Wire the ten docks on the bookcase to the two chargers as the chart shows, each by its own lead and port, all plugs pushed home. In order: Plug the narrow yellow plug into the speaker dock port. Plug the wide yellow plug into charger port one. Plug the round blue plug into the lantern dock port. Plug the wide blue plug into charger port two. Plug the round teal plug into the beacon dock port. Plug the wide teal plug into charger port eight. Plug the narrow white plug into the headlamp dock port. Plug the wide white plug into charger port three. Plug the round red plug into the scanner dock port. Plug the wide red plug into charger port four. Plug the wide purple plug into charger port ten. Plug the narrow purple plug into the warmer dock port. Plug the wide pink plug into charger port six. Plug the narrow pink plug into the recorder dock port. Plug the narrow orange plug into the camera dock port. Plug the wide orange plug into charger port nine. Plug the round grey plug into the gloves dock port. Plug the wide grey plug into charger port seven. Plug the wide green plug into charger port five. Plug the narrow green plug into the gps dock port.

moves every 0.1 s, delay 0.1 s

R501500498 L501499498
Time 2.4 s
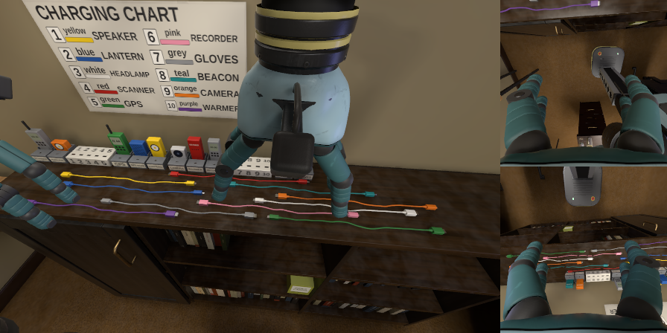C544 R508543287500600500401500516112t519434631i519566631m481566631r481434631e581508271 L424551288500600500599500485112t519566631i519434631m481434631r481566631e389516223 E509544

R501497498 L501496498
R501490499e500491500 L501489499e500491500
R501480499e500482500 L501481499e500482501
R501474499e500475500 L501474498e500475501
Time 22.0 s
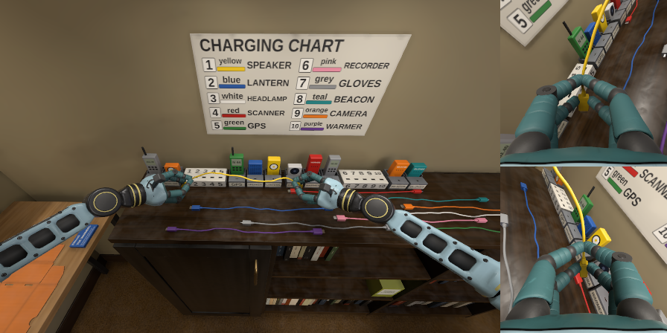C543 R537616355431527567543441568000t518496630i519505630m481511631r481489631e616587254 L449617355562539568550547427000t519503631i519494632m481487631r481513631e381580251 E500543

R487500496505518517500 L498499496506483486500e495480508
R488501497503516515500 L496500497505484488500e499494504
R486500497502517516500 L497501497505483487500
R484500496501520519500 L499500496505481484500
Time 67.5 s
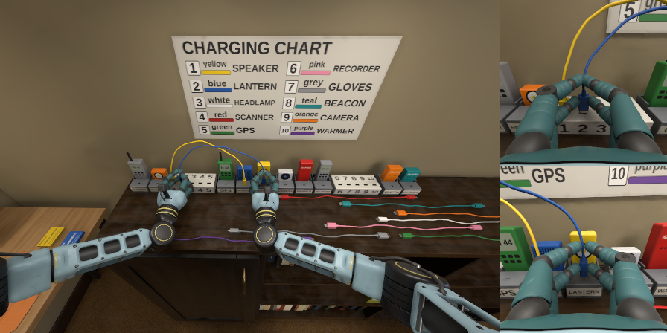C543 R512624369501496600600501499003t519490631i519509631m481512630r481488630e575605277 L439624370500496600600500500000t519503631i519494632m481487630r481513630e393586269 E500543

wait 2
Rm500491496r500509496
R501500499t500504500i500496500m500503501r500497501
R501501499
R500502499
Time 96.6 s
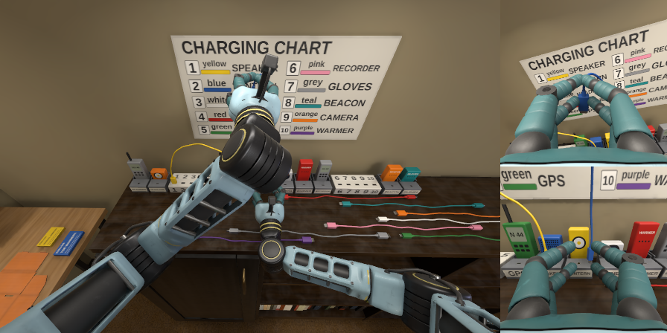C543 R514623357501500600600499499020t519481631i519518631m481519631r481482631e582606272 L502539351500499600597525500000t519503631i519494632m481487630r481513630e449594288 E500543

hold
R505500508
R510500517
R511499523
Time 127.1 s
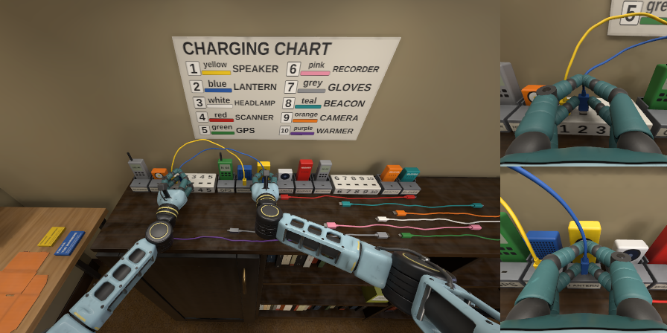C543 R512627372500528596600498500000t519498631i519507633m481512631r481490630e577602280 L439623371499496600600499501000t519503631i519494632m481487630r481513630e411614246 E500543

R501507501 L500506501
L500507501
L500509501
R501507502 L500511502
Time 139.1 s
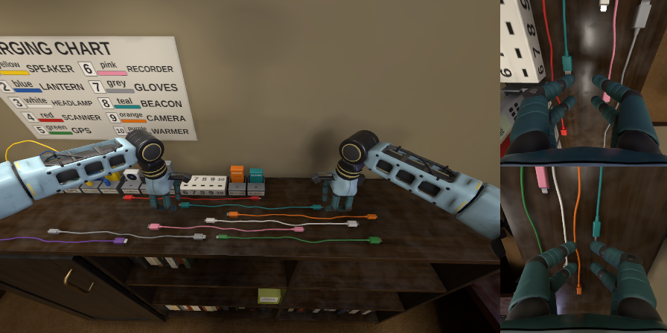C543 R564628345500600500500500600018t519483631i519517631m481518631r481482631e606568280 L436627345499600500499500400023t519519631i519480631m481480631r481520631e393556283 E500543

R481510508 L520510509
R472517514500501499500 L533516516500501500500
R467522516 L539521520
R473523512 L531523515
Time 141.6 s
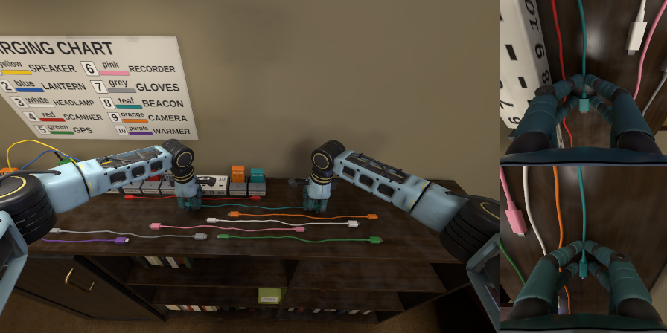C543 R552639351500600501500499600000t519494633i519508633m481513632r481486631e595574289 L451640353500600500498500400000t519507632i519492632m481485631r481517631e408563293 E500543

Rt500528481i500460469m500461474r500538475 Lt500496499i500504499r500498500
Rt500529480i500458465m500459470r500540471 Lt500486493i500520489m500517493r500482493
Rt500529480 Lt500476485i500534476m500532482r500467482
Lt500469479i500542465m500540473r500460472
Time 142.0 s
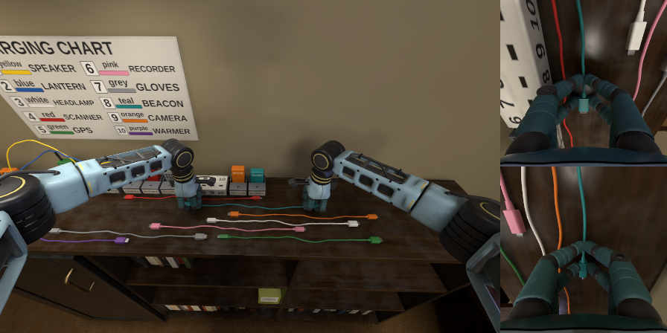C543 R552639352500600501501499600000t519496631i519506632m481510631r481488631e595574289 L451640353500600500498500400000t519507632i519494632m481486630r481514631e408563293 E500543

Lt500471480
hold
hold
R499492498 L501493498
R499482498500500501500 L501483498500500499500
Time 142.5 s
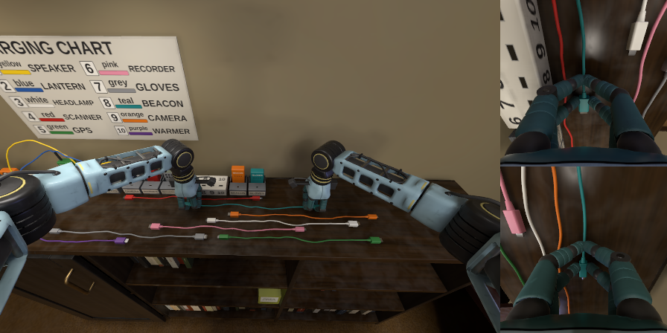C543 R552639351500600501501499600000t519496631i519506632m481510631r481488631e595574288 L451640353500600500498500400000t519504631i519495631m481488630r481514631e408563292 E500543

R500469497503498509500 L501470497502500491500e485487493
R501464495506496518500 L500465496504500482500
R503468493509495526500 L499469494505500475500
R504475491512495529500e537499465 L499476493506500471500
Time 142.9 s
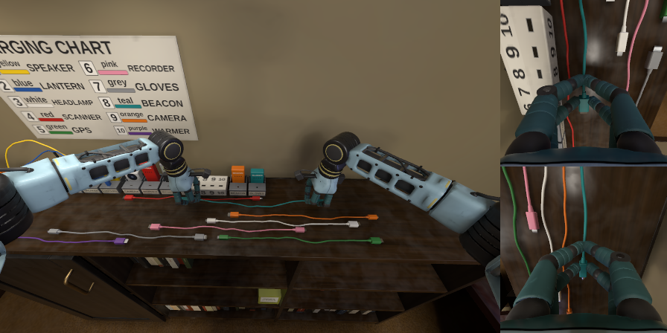C543 R551629350487599505498495600000t519496631i519506632m481510631r481488631e601572285 L452630352514599504498504400000t519504631i519495631m481488630r481514631e403560289 E500543

R504481492515496530500e536499460 L500483492508499469500
R503484492517497530500 L502488492510498468500
R501485491520500529500 L501488492512496469500
R499486490522503527500 L500488491514493471500
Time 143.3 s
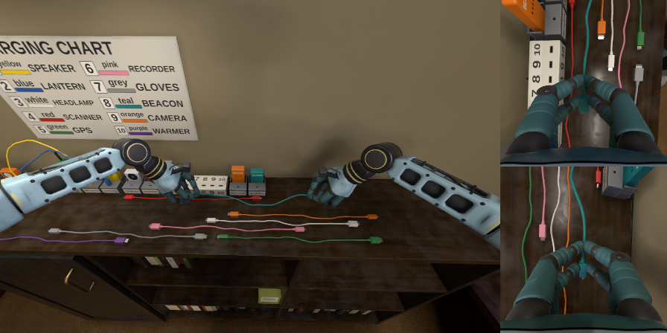C543 R551622348451585521499475597000t519496631i519506632m481510631r481488631e614571271 L453624350549586514503514401000t519504631i519495631m481488630r481514631e390563278 E500543

R497488490523507525500 L499487491516490473500
R494491490524510523500 L499488490517486475500
R490494490523515521500 L500491490517482477500
R486497491521519520500 L501493490516479480500
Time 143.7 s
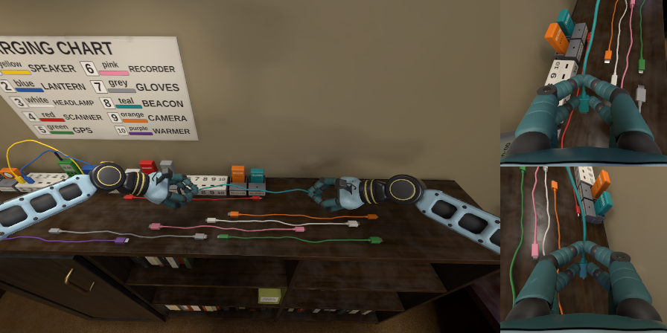C543 R549617346433557547518451585000t519496631i519506632m481510631r481488631e622571255 L454619348570561537524530407000t519504631i519495631m481488630r481514631e381566264 E500543

R481498492518521521500e503501491 L501496491514476482500
R477499493515522523500e497508502 L501498491512474484500
R474499494512523524500 L502499492511472485500
R473501494509524524500 L503499493509472485500
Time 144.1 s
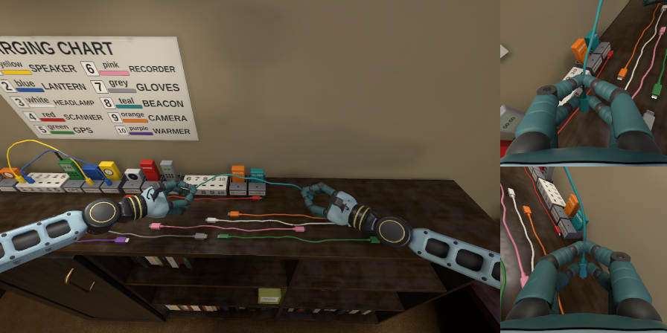C543 R542616344437526574553444564000t519496631i519506632m481510631r481488631e624571251 L454617345565537567556536425000t519504631i519495631m481488630r481514631e377567253 E500543

R473502495507524524500 L504499494508472484500
R473501496505524525500 L504499494508472484500
R472500497503525525500 L505499495508472483500
R471500497500525525500 L505500496507472482500e516531516
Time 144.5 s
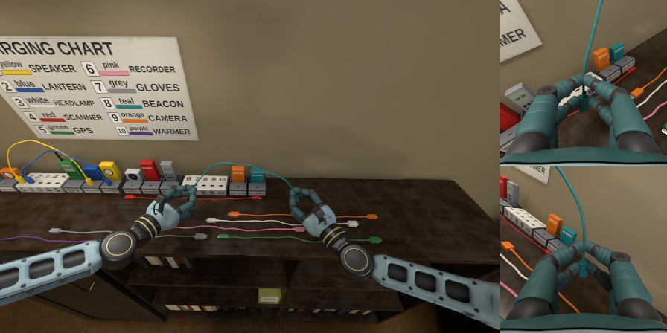C543 R533616343458503591583461540000t519496631i519506632m481510631r481488631e618584255 L455616344542519589584528454000t519504631i519495631m481488630r481514631e378572252 E500543

R470500498498525524500 L505500497507473481500
R471500498496525523500 L504499498507474482500
R475499499495522519500 L503499498506478484500
R481499498495517515500 L503500498504482487500
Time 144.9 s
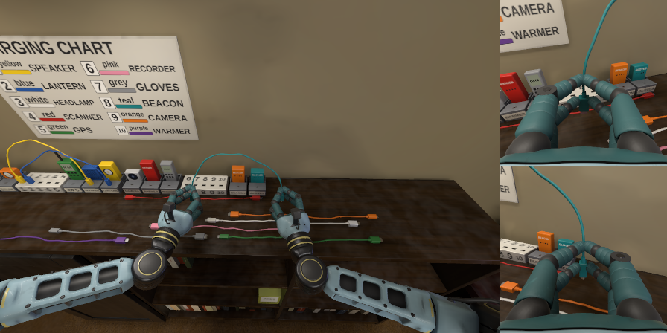C543 R523615343488498599599490512000t519497631i519506632m481510631r481488631e602602259 L456615344514504599599509486000t519504631i519495631m481488630r481514631e384583257 E500543

R489499498497511509500 L502500498503489492500
R495500498499505504500
hold
R500499499
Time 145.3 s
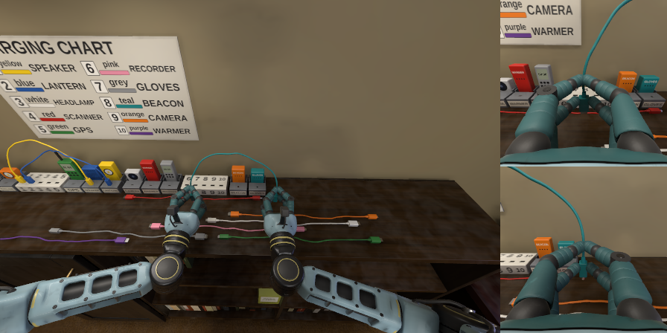C543 R520616343500501600600500500000t519497631i519506632m481510631r481488631e590609260 L456616344501500600600500499000t519504631i519495631m481488630r481514631e390590259 E500543

hold
hold
hold
R501499499 L501499499
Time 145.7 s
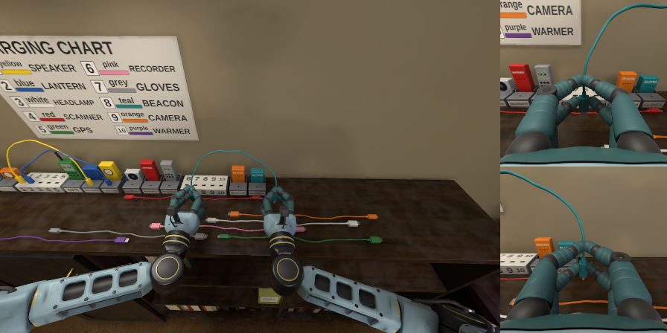C543 R519615343500501600600500500000t519497631i519506632m481510631r481488631e590609260 L456616344501500600600500499000t519504630i519495631m481488630r481514631e390591259 E500543

R502499499 L502498499
hold
hold
hold
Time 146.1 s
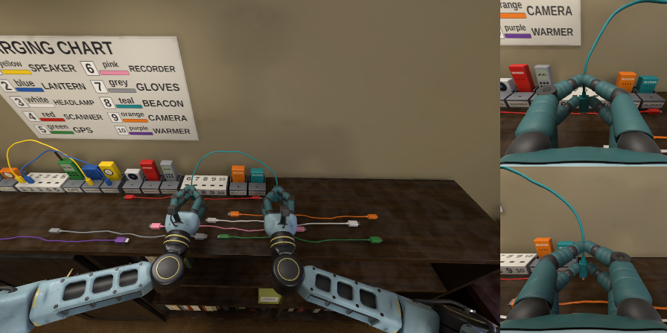C543 R520615343500501600600500500000t519497631i519506632m481510631r481488631e590609260 L456615344501500600600500499000t519504630i519495631m481488630r481514631e390591259 E500543

hold
hold
B498506499
B496518496
B494527494
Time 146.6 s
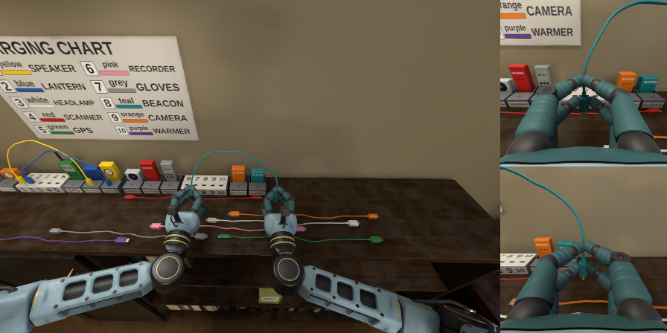C543 R519615343500501600600501500000t519497631i519506632m481510631r481488631e590609260 L456615344501500600600501499000t519504630i519495631m481488630r481514631e389591259 E500543

L493500498 B494527494
B496518497
hold
hold
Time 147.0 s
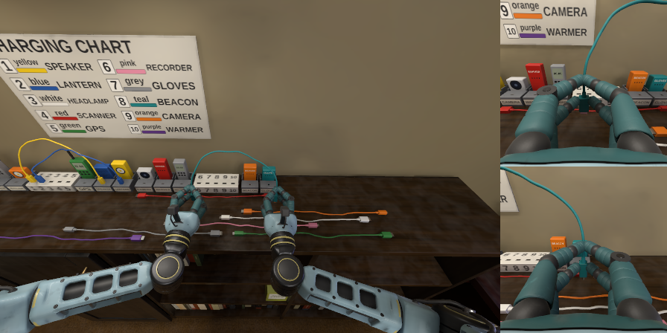C543 R521615344500500600600499500000t519497631i519506632m481510631r481488631e594609261 L458615344501500600600499499000t519504630i519495631m481488630r481514631e394591260 E500543

hold
hold
hold
hold
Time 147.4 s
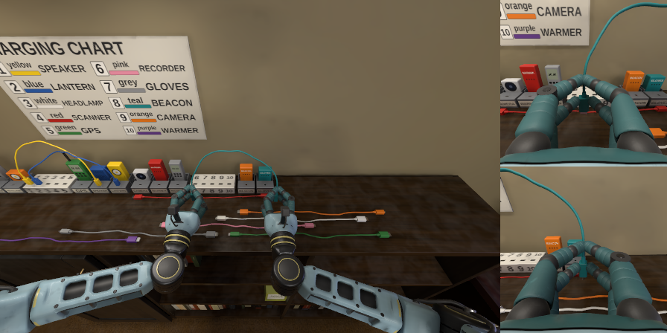C543 R519615343500501600600501500000t519497631i519506632m481510631r481488631e589609259 L456615344501500600600501499000t519504630i519495631m481488630r481514631e388591259 E500543

hold
hold
hold
hold
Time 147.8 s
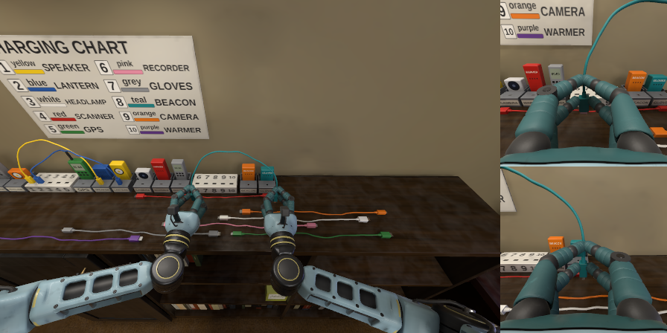C543 R520615343500501600600500500000t519497631i519506632m481510631r481488631e591609260 L457615344501500600600500499000t519504630i519495631m481488630r481514631e390591260 E500543

hold
hold
hold
hold
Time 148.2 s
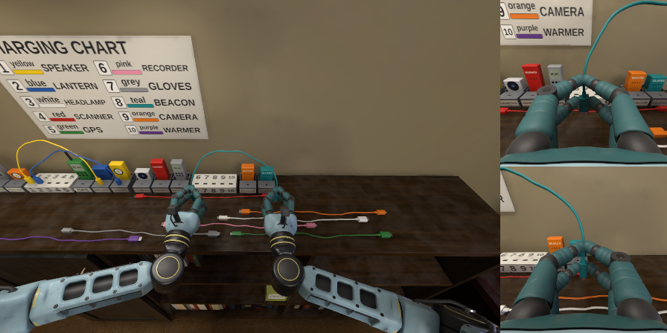C543 R520615343500501600600500500000t519497631i519506632m481510631r481488631e591609260 L456615344501500600600500499000t519504630i519495631m481488630r481514631e390591260 E500543

hold
hold
hold
hold
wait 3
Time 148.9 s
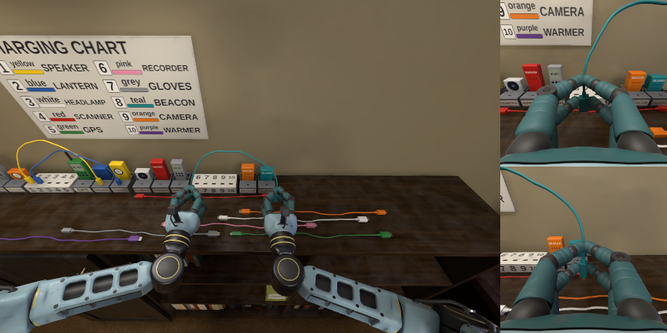C543 R520615343500501600600500500000t519497631i519506632m481510631r481488631e590609260 L456615344501500600600500499000t519504630i519495631m481488630r481514631e390591259 E500543

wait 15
R489502502501500500500 L496501503500499500500
R476505506 L493503506500498500500
R461509511502499499500 L493503506
R452511516503499499500
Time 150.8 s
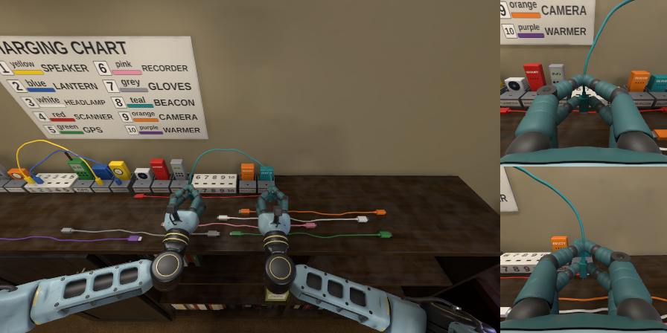C543 R514617345500499600600500500000t519497631i519506632m481510631r481488631e586611261 L455616346500500600600500500000t519504630i519495631m481488630r481514631e390591260 E500543

R455510526503498499500e453502522
R464509536e459496525
R480506542e470491524
R493504542e479490520 L502499499
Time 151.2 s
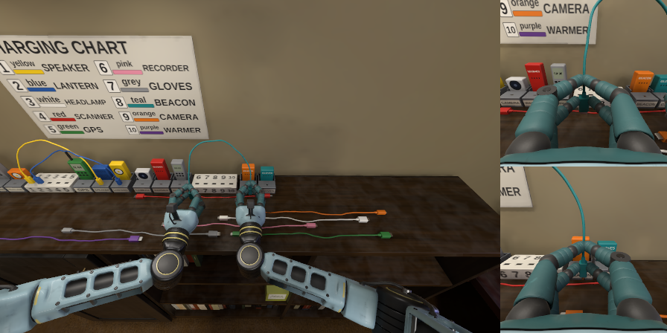C543 R499620356499496600600499501000t519497631i519506632m481510631r481488631e570612268 L454616346499500600600500501000t519504630i519495631m481488630r481514631e390591260 E500543

R500502533
R502501522
R502500511
hold
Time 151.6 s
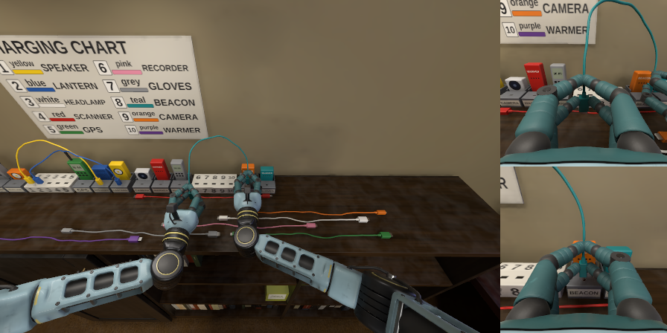C543 R498622367499496600600499501000t519497631i519506632m481510631r481488631e564609273 L454616346500500600600500500000t519504630i519495631m481488630r481514631e390591259 E500543

R501500500
hold
hold
hold
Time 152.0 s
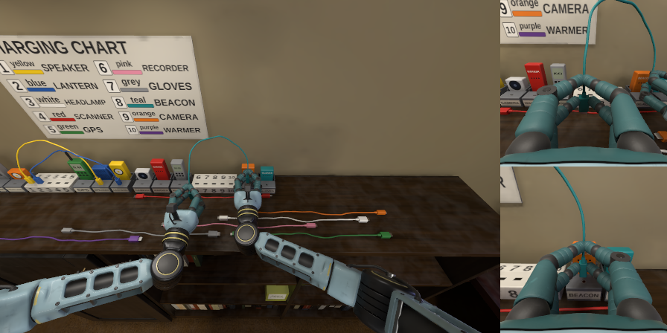C543 R498622368498496600600499501000t519497631i519506632m481510631r481488631e563609274 L454616346500500600600500500000t519504630i519495631m481488630r481514631e390591259 E500543

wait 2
R502500499
R502502500
R502503500
R501503500
R501503499
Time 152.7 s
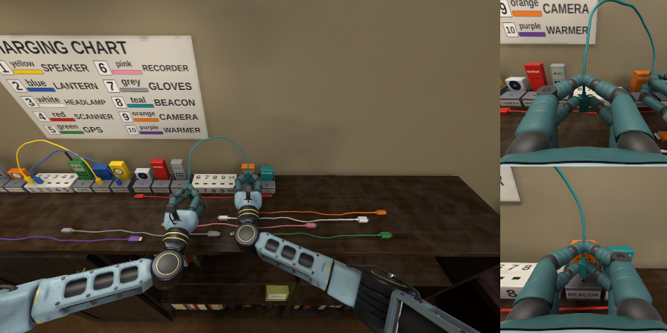C543 R498623368498496600600499502000t519497631i519506632m481510631r481488631e563609274 L454616346500500600600500500000t519504630i519495631m481488630r481514631e390591260 E500543

R501504499
R501505499
R501506499
R501507500
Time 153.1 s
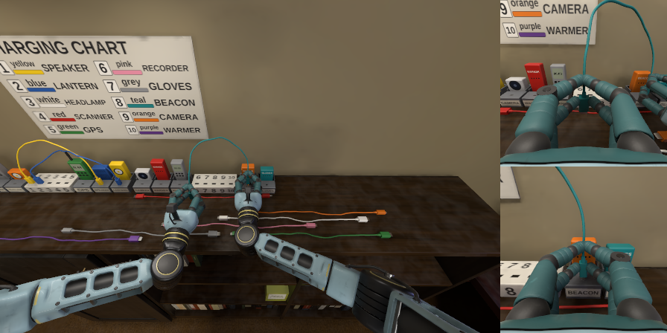C543 R498624369498496600600499502000t519497631i519506632m481510631r481488631e563609274 L454616346500500600600500500000t519504630i519495631m481488630r481514631e390591260 E500543

R501509501
R501510501
R502511501
R502510501
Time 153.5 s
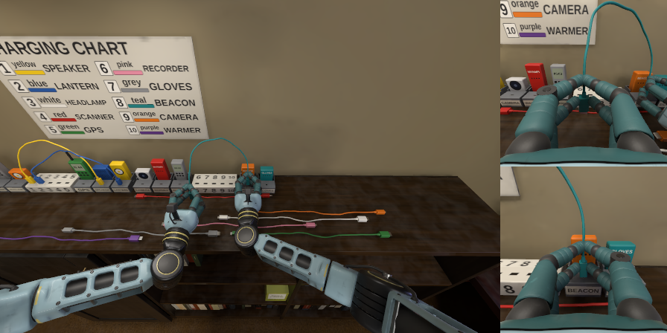C543 R498626369498496600600499502000t519497631i519506632m481510631r481488631e562609275 L454616347500500600600500500000t519504630i519495631m481488630r481514631e390591261 E500543

hold
hold
hold
hold
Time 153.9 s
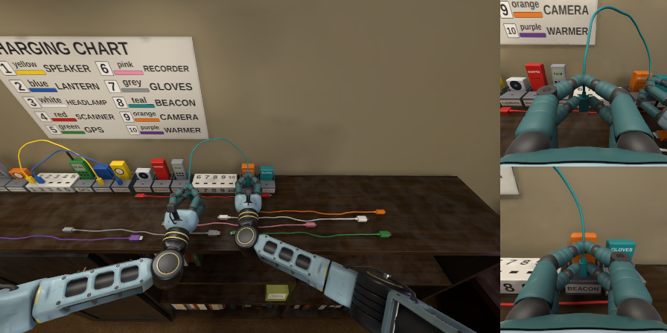C543 R498626370498495600600499502000t519497631i519506632m481510631r481488631e561609275 L454616347500500600600500500000t519504630i519495631m481488630r481514631e390591261 E500543

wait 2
R501503501t500527481i500459466
R501499500t500520487i500467476m500468479r500532480
R501499500t500503496i500489492m500487493r500514493
Rt500489500i500508499m500504500r500498500
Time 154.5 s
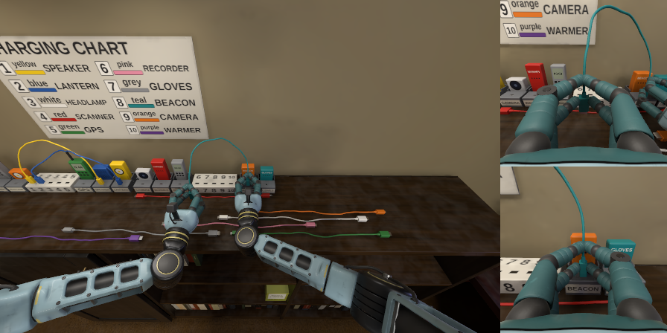C543 R498626369498496600600499502000t519497631i519506632m481510631r481488631e562609275 L454616347500500600600500500000t519504630i519495631m481488630r481514631e390591261 E500543

Rt500486500i500511499m500507500r500495500
R502499499m500507500r500494500
Rt500494501i500507501
R502499498m500501500r500498500
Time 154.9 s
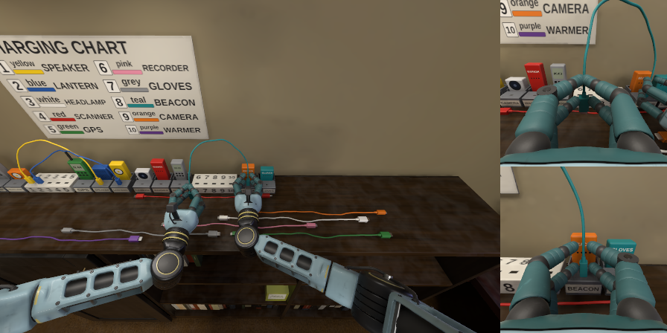C543 R498626369498497600600499502013t519484630i519514631m481516631r481484631e562609273 L454616346500500600600500500000t519504630i519495631m481488630r481514631e390591260 E500543

R501499493
R501499488t500501500r500501500 L502499499
R501499478e508504494 L510502502501500499500
R503499470e513506490 L519505506502500499500
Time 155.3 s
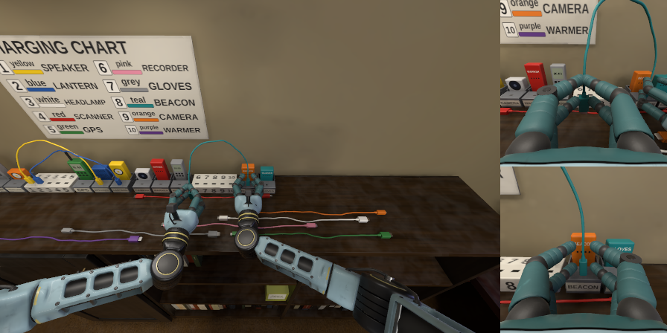C543 R498626367498497600600499502018t519482631i519517631m481517631r481482631e563610272 L454616346500500600600500500000t519504630i519495631m481488630r481514631e390591260 E500543

R512495463e523507485 L529508514502501499500
R524490461500501500500e533505481 L534509521502501499500
R540486468499501500500e544500482 L527508531
R551485479499501500500e551493484 L517505537501501500500
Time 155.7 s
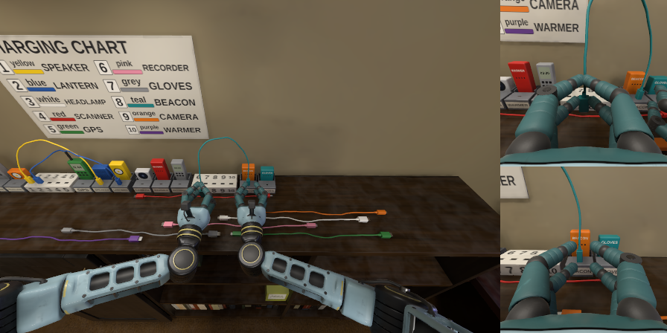C543 R502624355498497600600499502017t519483631i519517631m481517631r481483631e572612267 L463619351500498600600499500000t519504630i519495631m481488630r481514631e398596265 E500543

R558484487499501500500 L507503538
R558484490499501500500 L502502533
R550486491499501501500 L499502524
R539488493 L499501516
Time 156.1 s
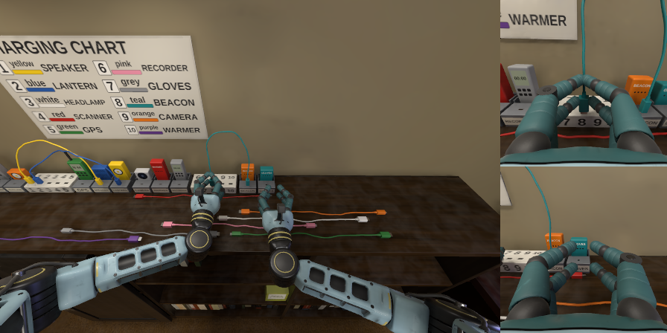C543 R521619348499500600600499501017t519483631i519517631m481517631r481483631e590608261 L467621365501496600600499499000t519504630i519495631m481488630r481514631e405598271 E500543

R523492496500501500500 L499500509
R510496498
hold
hold
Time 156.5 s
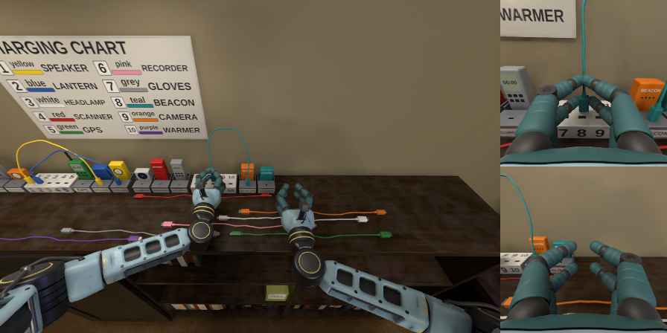C543 R531616347499501600600499501017t519483631i519517631m481517631r481483631e599604257 L467621370501497600600499499000t519504630i519495631m481488630r481514631e407598273 E500543

hold
hold
hold
L499500498
R500500499
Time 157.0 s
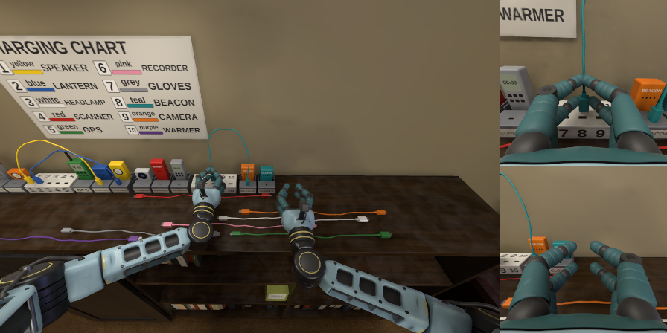C543 R532616347500501600600499500017t519483631i519517631m481517631r481483631e599604257 L467621370501497600600499499000t519504630i519495631m481488630r481514631e407598273 E500543

hold
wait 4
L500500498
L499501497
L499502497
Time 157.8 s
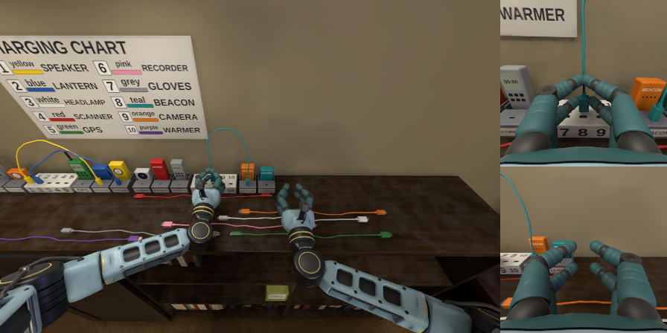C543 R532616347500501600600499500017t519483631i519517631m481517631r481483631e599604257 L466621369501497600600499499000t519504630i519495631m481488630r481514631e407598273 E500543

L499502498
L500503499
L500503499
L500505499
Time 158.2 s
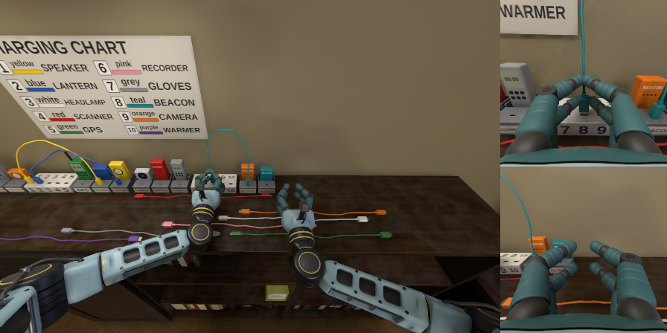C543 R532616347500501600600499500017t519483631i519517631m481517631r481483631e599604257 L466623369501497600600499499000t519504630i519495631m481488630r481514631e407598272 E500543

L500506499
L500507499
L500507499
L500509500
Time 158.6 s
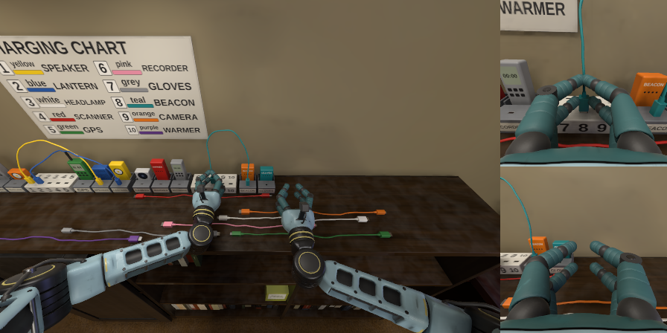C543 R532616347500501600600499500017t519483631i519517631m481517631r481483631e599604258 L466624369501496600600499499000t519504630i519495631m481488630r481514631e408599273 E500543

L500510501
hold
hold
hold
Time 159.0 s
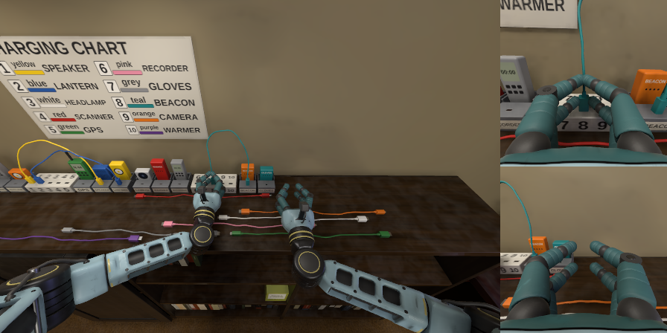C543 R532616347500501600600499500017t519483631i519517631m481517631r481483631e599604258 L466626370501496600600499499000t519504630i519495631m481488630r481514631e409600273 E500543

L499505500
hold
hold
hold
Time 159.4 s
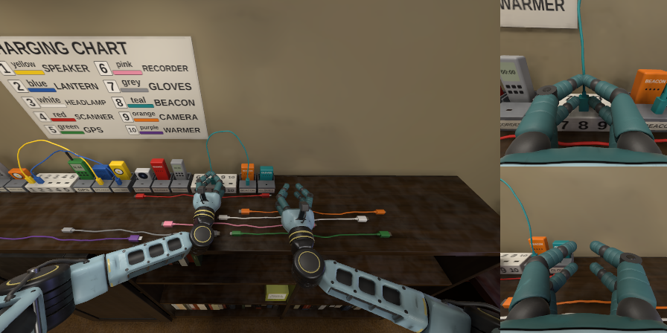C543 R532616348500501600600499500017t519483631i519517631m481517631r481483631e599604258 L466626370501496600600499499000t519504630i519495631m481488630r481514631e409600273 E500543

R499500500
L500504499t500475483i500538469m500536475r500462474
L500501498t500486491i500525483m500525486r500473485e498497502
L499499498t500503499i500502496m500507498r500492497
Lt500511501i500490500m500497501r500501500
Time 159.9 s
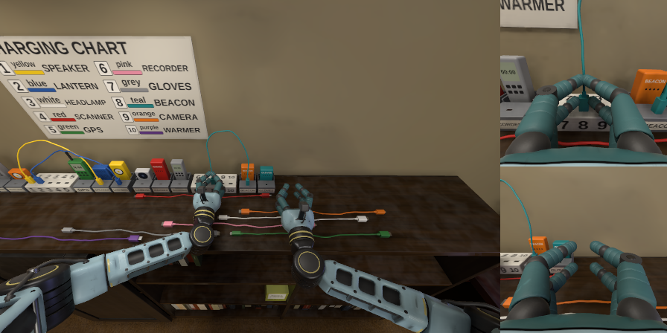C543 R531616347500501600600499500017t519483631i519517631m481517631r481483631e599605258 L466626370501496600600499499000t519504630i519495631m481487630r481514631e409600273 E500543

R501499498500498499500 L500499497t500510501i500489500m500497501r500502500
R504498497501494496500 L500499498m500497501
R507497496502489493500 Lm500498500
R511496496503484489500 Lm500499500r500499500
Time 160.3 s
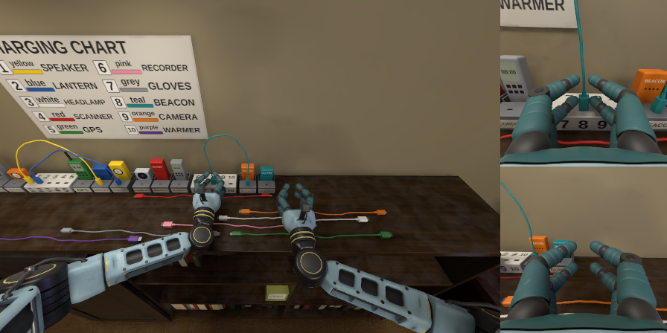C543 R532616347497501600600498503017t519483631i519517631m481517631r481483631e601603257 L466625369501497600600499499013t519515631i519486631m481484631r481517631e408599273 E500543

R513496496503481486500 L500499496
R514496497502479484500 L500500491m500501500
R514497497500479483500 L499499481
R515497497499479482500 L499498467
